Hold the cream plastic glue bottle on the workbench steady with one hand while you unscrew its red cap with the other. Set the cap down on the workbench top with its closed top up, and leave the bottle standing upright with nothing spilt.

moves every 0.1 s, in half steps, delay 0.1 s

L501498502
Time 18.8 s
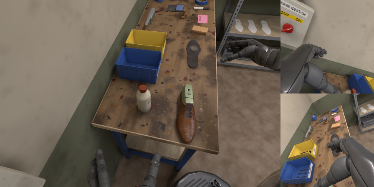C554 R580603373420548537547511588096t515488623i521606624m504606625r487607622l472604602e677606351 L492581272497538593599510499096t515512623i521394624m504394625r487393622l472396602e479611176

hold
L497496502503500500500
R501498502 L492490503507502500500
L488482504512502499500e492516509
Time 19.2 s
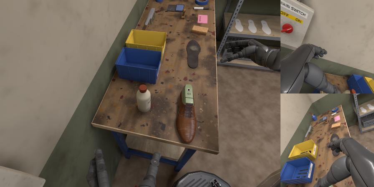C554 R580603373420548537547511588096t515488623i521606624m504606625r487607622l472604602e677606351 L491580272498535594599510498096t515512623i521394624m504394625r487393622l472396602e479612176

L486476505514504499500e492520506
L483470508519504498500e487524512
L480464510523506500500e482532519
L480458513526508501500e481532524
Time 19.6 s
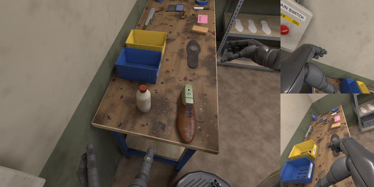C554 R580603373420547537547511588096t515488623i521606624m504606625r487607622l472604602e677606351 L487574274501523597599510496096t515512623i521394624m504394625r487393622l472396602e476617179

L479454516528508501500e477532532
L480450520530508503500e475534541
L485444524529510506500
L491440529529512509500
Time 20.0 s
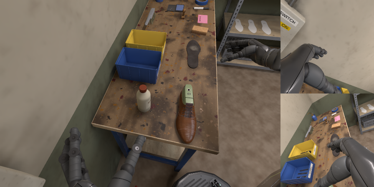C554 R580603373420547537547510588096t515488623i521606624m504606625r487607622l472604602e677605351 L483562278508502600599514492096t515512623i521394624m504394625r487393622l472396602e472622185

L497444537524512515500e456528598
L495456551507510522500e440534634
L504480592483512535500e444512649
R498498504 L511518629462512543500e464486626
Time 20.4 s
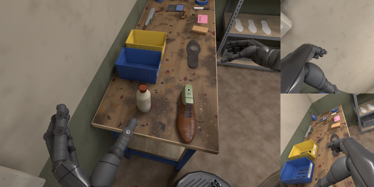C554 R580603373420548537547510588096t515488623i521606624m504606625r487607622l472604602e677606351 L482555287516499599595527485096t515512623i521394624m504394625r487393622l472396602e465625201

L518564634448512541500e482482590
R503500500 L521588619446512538500e491486569
L530592607447514542500e495484566
L536592598448516544500e498480564
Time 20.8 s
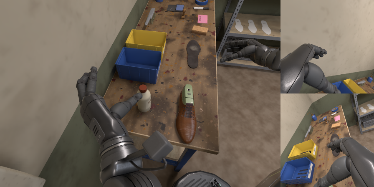C554 R580603374420548537547511588096t515488623i521606624m504606625r487607622l472604602e677606351 L486573314519542589581544462096t515512623i521394624m504394625r487393622l472396602e463621219

L537590590451516544500e501476562
L537588577453516545500e504476559
L535582564458516544500e507474552
L531572552461518541500e507474542
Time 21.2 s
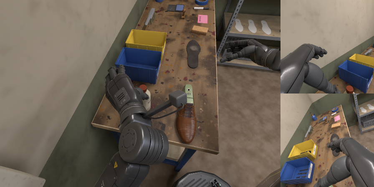C554 R580603374420548537547511588096t515488623i521606624m504606625r487607622l472604602e677606351 L494593330509574567559550437096t515512623i521394624m504394625r487393622l472396602e463616231

L525568541464516539500e509476543
L521556532469514535500e509476536
L516550525474512529500e509482533
L512538519481510524500e507486522
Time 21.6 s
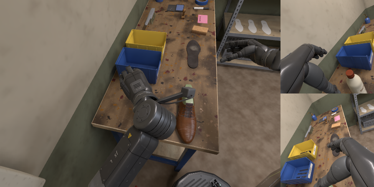C554 R580603374420548537547511588096t515488623i521606624m504606625r487607622l472604602e677606351 L497607338494588547538546420096t515512623i521394624m504394625r487393622l472396602e465611239

L508528511484508519500e507488520
L506516505490506513500e505492514
L504510502495502506500e503494508
hold
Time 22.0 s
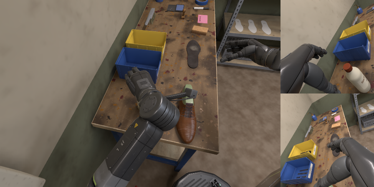C554 R580603374420548537547511588096t515488623i521606624m504606625r487607622l472604602e677606351 L498612340486591540530542415096t515512623i521394624m504394625r487393622l472396602e466609242

hold
L500496497500500500500
hold
hold
Lr500504501
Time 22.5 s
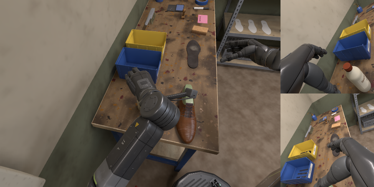C554 R580603374420548537547511588096t515488623i521606624m504606625r487607622l472604602e677606351 L498612340486591540530542414096t515512623i521394624m504394625r487393622l472396602e466609242

Li501500500m501500500r500524499l501512505
Li502500500m502500500r501558481l504543504
Lr502561455l507563481
Li502500500r503540449l506551455
Ll503524457
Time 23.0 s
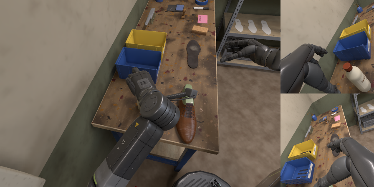C554 R580603374420548537547511588096t515488623i521606624m504606625r487607622l472604602e677606351 L498612340486591540530542414096t515512623i523394624m506394625r489456592l477450598e466609242

Ll500502476
Ll500500494
R496500498 L502498499501502502500t500497501i500507501m500504500r500500496l501500496
R482506496500498500500 L500500503501510504500t500491501i500512501m500509500
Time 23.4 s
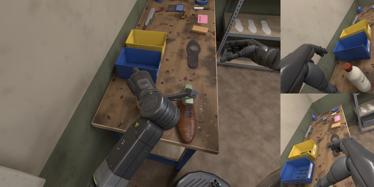C554 R580603374420548537547511588096t515488623i521606624m504606625r487607622l472604602e676606351 L498612340486591540530542414096t515512623i524395624m506394625r490460569l478461563e466609242

R464514495502494499500 L499502508499518508500t500489501i500514501m500512500
R439526495503484498500 L498504514497528512500t500489500i500512500m500512500
R419534495503472498500 L500508520496538518500t500489500i500511500m500512500
R406540495503464498500 L499510528494546522500t500487500i500511500m500512500
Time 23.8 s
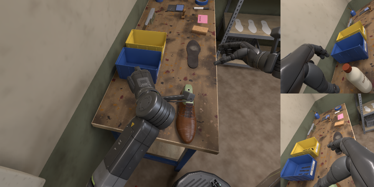C554 R570608373418548530539509592096t515488623i521606624m504606625r487607622l472604602e670608355 L498613342486590541513542410075t515500624i524411626m506407625r490460566l479461560e466612242

R396544495505460496500 L499512533491554524500t500487500i500504500m500512500
R394546494506460495500e453520520 L499514533490556523500t500495500i500504500m500505500
R391548494506458495500 L498514531486556521500t500496500m500504500
R390548492505458496500 L498514531483558520500t500495500i500504500m500502500l500500499
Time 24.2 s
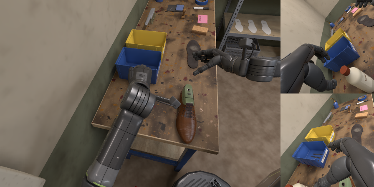C554 R548617372414550508512505599096t515488623i521606624m504606625r487607622l472604602e659612359 L498616350486591539471534411054t515488624i524419626m506419625r490460566l479461560e467613246

R394552494505458496500 L498518531479556518500t500501500i500501500m500501500
R396556495506458498500 L497516530475554514500t500496500i500503500m500502500
R407560492506462498500 L499516526474552509500t500501500i500499500m501500500
R422562489504468499500 L500514520476546505500
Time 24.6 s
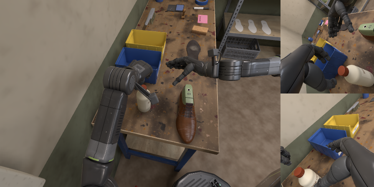C554 R525630370417553483481502598096t515488623i521606624m504606625r487607622l472604602e645619362 L497621356490596528434515426049t515486624i524422626m506421625r490460566l479461559e473612261

R440556490503478498500e452522503 L501512514480536503500i500499500l500500501
R461544491502488499500e468518501 L502508509484524502500
R480530493e480516500 L502504503488514501500
R494514495 L502500499494506499500
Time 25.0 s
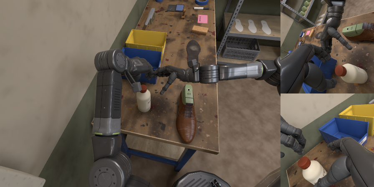C554 R513641368421555472467501594096t515488623i521606624m504606625r487607622l472604602e638623362 L497624359494599516418505443050t515486624i524421626m507421625r490460566l479461560e480610271

hold
hold
hold
hold
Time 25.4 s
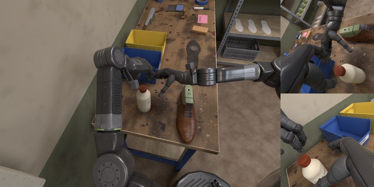C554 R512643367421555472467500595096t515488623i521606624m504606625r487607622l472604602e637624362 L497624359495599515417504444050t515486624i524421626m507421625r490460566l479461560e480610272

hold
R503496498 L503496498
R503494498
hold
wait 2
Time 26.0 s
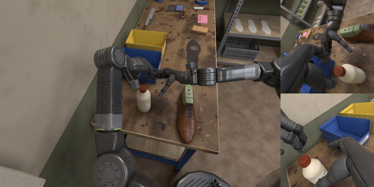C554 R513642367421555473467500595096t515488623i521606624m504606625r487607622l472604602e637624362 L497624359495599515417504444050t515486624i524421626m507421625r490460566l479461560e480610272

R496506495t500504501i500497501m500496500r500496500l500497502
R489516488i500495501m500495500r500495500
R478528481m500495500r500495500l500497502 L504506499497500500500
R470534477501500502500t500505501i500498501m500499500r500497500l500497501 L506516501492500499500
R459538475t500515502i500494501m500497500r500498500 L504524502484500495500
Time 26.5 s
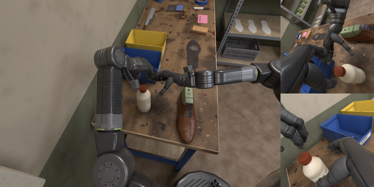C554 R509647365421555472467500595094t515492624i521601625m504601625r488602622l472601604e633628362 L498625359495599513417504444050t515486624i524421626m507421625r490460566l479461560e481611273

R453540477t500505500i500496500m500495500r500496500l500497501 L502528503480500493500
R458532481t500506499i500491499m500490500r500491500l500495503 L504534502484500495500
R466522485t500506499i500492499m500488500r500488500l501490504 L503536500490500497500t500497500i500503500m500503500
R476514488t500510500i500490500m500488500r500488500l501486504 L503530498t500491500i500509500m500509500
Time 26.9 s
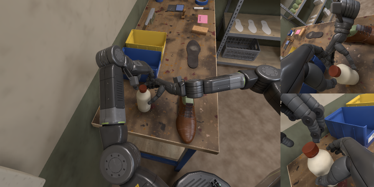C554 R500655361421554473467500594078t515501625i521593625m504594625r488595622l472597606e624633360 L498632359499600501418500443050t515486624i524421626m507421625r490460566l479461560e484613277

R483510490t500512500i500488500m500488500r500488500l500483502 L503522498t500488500i500513500m500512500
R491506494t500511500i500488500m500488500r500488500l500486501 Lt500489500i500513500m500512500
Rt500497500i500489500m500501500r500488500l500489500 L502502499t500489500i500506500m500511500
Rt500514499i500496500m500498499r500499500l500503500 Lt500502500i500506500m500502500
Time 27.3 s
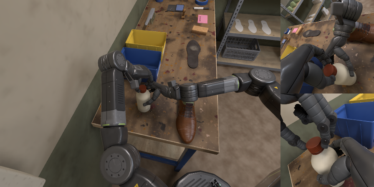C554 R497657360420554473468499595060t516508625i521582625m504584626r488582622l472577609e621634359 L498636359500600500418500443029t515477625i524434626m507433626r490460566l479461560e483615277

Rt501531495i500491499m500495499r500498499 Lt501486496i499507498m499506497r500499499l500499499
Rt502545489i499484497m500489498r500496499 Lt502471490i498514495m499512494r500500497l501500497
Rt502541490i499482497r500495499 Lt504459483i497517493m499517492
Rt502542489i499478496m500485497l500497500 Lt503468489i498513495m499514494r500500497l501500497
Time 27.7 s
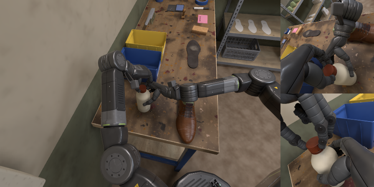C554 R497657359421554473467499595058t516511624i521582625m504585625r487583621l472581609e621635359 L498636359500600500418500443025t515475624i524437625m506434625r490460564l479461558e483615277

Lt502474491i498511496m499512495r500500497l501500497
Lr500500497
Rt501541489m501485498 Lr500500497l500500498
L502498499500498500500r500500497l500500498
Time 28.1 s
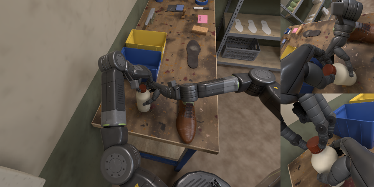C554 R497657359421554473467499595057t516511624i521582625m503585625r487583621l472578609e621634359 L498636359500600500418500443024t515475624i524437625m506434625r491460561l480461555e483615277

L498496501500490500500e496492495
L497496502500480500500r500499498l500499498
L496496501500468500500t502472490i498513495m500514494
L497496500500456500500t504469488i498514495m500516493
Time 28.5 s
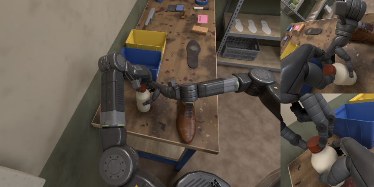C554 R496657360421554473467500595057t517511624i521582625m504585625r487583621l472578609e621634360 L498636360500600500424500436024t514475624i524437625m506433625r491460558l479460553e481614274

L499496498501448502500t506466486i497516494m499519491r499499499l500499499
L500496497501442502500t509464485m499520491
Rt499540489i499476496m501484497r501494500 L499496498500438500500r499499499
L498496501500432500500t515464485r500499499l500499499e487480472
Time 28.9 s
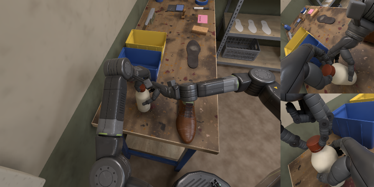C554 R496657359421554472467500594057t517512624i521583625m504585625r487584621l472578609e621634360 L498636360500600500452500412023t506474623i524440624m507432625r490459557l479459552e476614267

L498496501501420502500t518464485i498512495m498521490
L497496500501410502500t520464485r500498499
L497496500501402502500t520463484m497522490
L502496499498396501500t513464484i496515494m497521490e527454522
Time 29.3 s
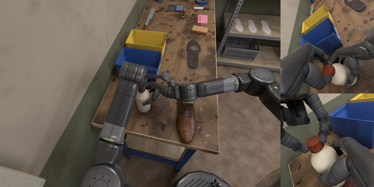C554 R496657359421554472467500594057t516511624i521582625m504585625r488584621l472578609e621634360 L497636360500600500509500400024t515474624i525437625m508433625r490458556l478458551e475608264

L503496500500394500500t505468487i496516494m498518492
R503500500500502500500 L503496500501394502500t500466485i496519493m499517492
L503496500500394500500e563466565
L503496500500394500500t498465486
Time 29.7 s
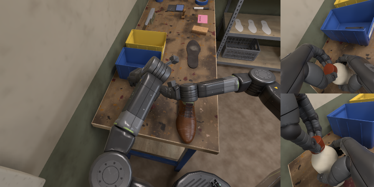C554 R497657359421555473467500595057t516511624i521582625m504585625r488584622l472578609e621634359 L497636360500600500575500434023t523473624i524436625m505436624r490457556l478458551e485599273

L503496498498394501500t498465485
L503496498498398501500e587482567
L503496498500414500500t498465485e585476557
L503496498500436500500t498473491i498514496m500513495
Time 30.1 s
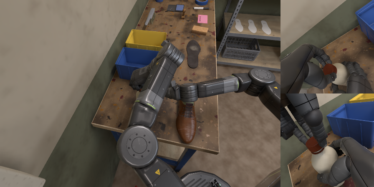C554 R497657359421554473467500595057t516511624i521582625m504585625r488584622l472578609e621634359 L497636360500600500600500503023t520473624i523436625m505435624r490457556l478458551e501595286

L502496496500464500500t500491498i499505499m500505499e540496523
Lt502500500i500499500m500501500
L502496496500512500500t502501500i500499500m500499500
L502498499499532498500t502501499i500498499m500499499
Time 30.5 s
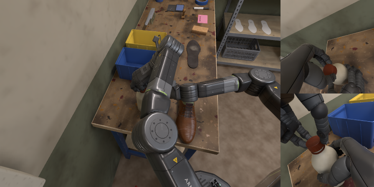C554 R497657359421555473468499595057t515511624i521582625m504585625r488584622l472578609e621634359 L497636360499600500597501524027t520476624i523435625m505434625r490457556l478458551e505594288

L500498500500566500500t501501499i500498499m500498499
L500498497500596500500t499505500i500495500m500494500r500501501l500501501
L499498496500608500500t496510500i500489500m501487500r500501502e418498426
L500498497499612498500t495508501i500491501m501490501r500502506l501502505
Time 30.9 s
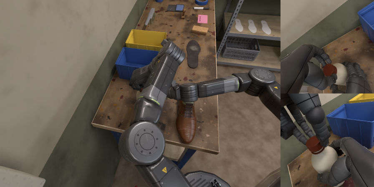C554 R497657359421554473468500595057t516511624i521582625m504585625r488584622l472578609e621634359 L497636360499600500596501471034t521479624i523431625m505430625r490458556l478459551e491593277

L502498499499614498500t496504500m501495500r500501504l500501504
L502498499502612499500t497500500i500498500r500503505l500500505e436536438
L500498497502608499500i500499500r500502503l500501504
L500498497502606499500r500501503l501501504
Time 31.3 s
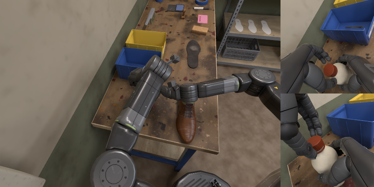C554 R497657359421555473468499595057t516511624i521582625m504585625r488584622l472578609e621634359 L497636360499600500544500410047t516485624i523423625m506422625r490460562l478460556e478599264

L500500500499600498500r500500502
L500498500499598498500
L501498502502598499500r500499502
L502498499502600499500
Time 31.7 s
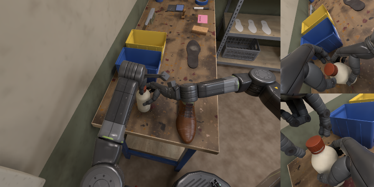C554 R497657359421555473468499595057t516511624i521582625m504585625r488584622l472578609e621634359 L497635360499600499472499404047t515484624i523422625m506422625r490461565l479461559e476609265

L502500499500594500500t500499500
L503500500500578500500t500491500i500504500m500504500r500500499l500500499
L504500499500554500500t500499500i500501500m500500501r499500500l501500500
L503498498500526500500t500490499i500506499m500505499r500500499l500500499
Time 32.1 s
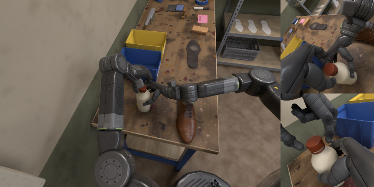C554 R497657359421555473468499595057t516511624i521582625m504585625r488583622l472578609e621634359 L497636360500600500421500438042t515480624i523424625m506424625r490460565l479461559e483612276

Lt500503500i500499500m501500500r500500501l500500501
Li500499500
Lm500498501
Lt500497500i500504500m500504500
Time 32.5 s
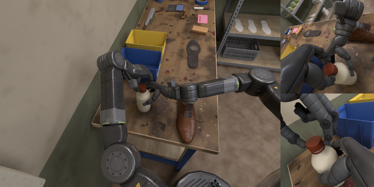C554 R497657359421555473468499595057t516511624i521582625m504585625r488584622l472578609e621634359 L497636360500600500417500444041t515481624i523424625m507425625r490460566l479461560e484612277

L503496498
Lm500505500
L502498496500498500500t500497500i500504500m500505500
L502498496500496500500t500497500i500504500m500504500
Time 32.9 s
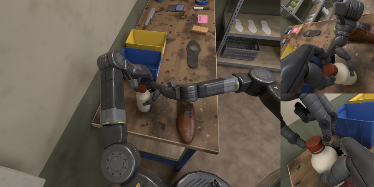C554 R497657359421555473468499595057t516511624i521582625m504585625r488584622l472578609e621634359 L497636360500600500418500443034t515478624i523428625m507429625r490460566l479461560e484612277

L502498499500492500500i500504500m500505500
L502498499500484500500t500497500i500504500m499500500
L502498499501466502500t500502500i500504500
L502498499501442502500t500497500i500501500m500503499
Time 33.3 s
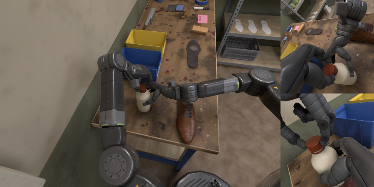C554 R497657359421555473468499595057t516511624i521582625m504585625r488584622l472578609e621634359 L497636360500600500423500436029t515476624i524432625m506432625r490460566l479461560e481613273

L502498499500420500500t502482496i499508498m500510497r500499498l500500498
L500498497500406500500t502477494i498509497m500511496r500500497l501500497
L502498499502402499500t502480494e484464462
L502498499502400499500t503476492i498512496m500512495r500500497l501499497
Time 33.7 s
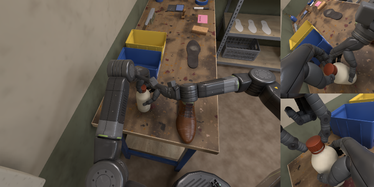C554 R497657359421555473468499595057t516511624i521582625m504585625r488584622l472578609e621634359 L497636359499600499473499404026t515474624i524433625m506433625r490460564l479461558e475609263

L502496499500396500500t503473491i498514496m500514495r500500497
L504496499500396500500t503470489i498516495m499516494l501500498
L504496499500394500500t504466486i498517494m499517493r500500497l500500498
L503496500500394500500t504464485i497518494m499518493l500500498e553462555
